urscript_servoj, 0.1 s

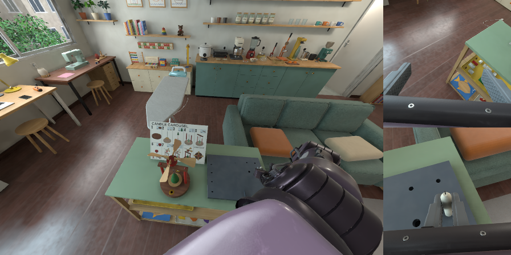R joints 10 67 -104 60 34 -36 -40, 232 -684 62, 48 -64 -60, -79 -61 0, 13. L joints -1 113 -111 141 74 1 -112, 240 397 347, 83 -2 -56, 7 -99 13, 110. Torso joints 916. Base. Head -34 43. Camera 135 -32 873, 60 -42 -69, -56 -83 1
servoj([0.1758, 1.1773, -1.8098, 1.0438, 0.5989, -0.6261, -0.6973]) # right
rq_move(226) # right
servoj([-0.0125, 1.9752, -1.9298, 2.4537, 1.2913, 0.0165, -1.9494]) # left
rq_move(0) # left
set_torso([0.916])
set_base([0.000, 0.000, 0.0000])
set_head([-0.5961, 0.7522])

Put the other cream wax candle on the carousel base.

servoj([0.1895, 1.2473, -1.8099, 1.1411, 0.6153, -0.6402, -0.7342]) # right
rq_move(255) # right
set_base([0.000, 0.000, 0.0002])
set_head([-0.5937, 0.7526])
